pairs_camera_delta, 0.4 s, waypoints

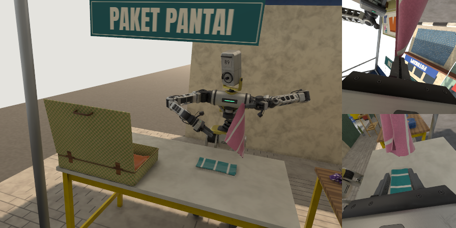R 266 131 1590, 81 59 -4, -24 26 -94, 49. L 466 -49 1486, -93 13 -33, 36 28 -89, 3. Base. Camera 808, 6 -96 -28

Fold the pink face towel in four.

R: position x=+1 y=-1 z=-1 | L: position x=-2 y=+0 z=+8 rotation rx=-0.2 ry=+10.9 rz=+2.7 grip=-1 | base forward=+0 left=+0 turn_left=+0.0
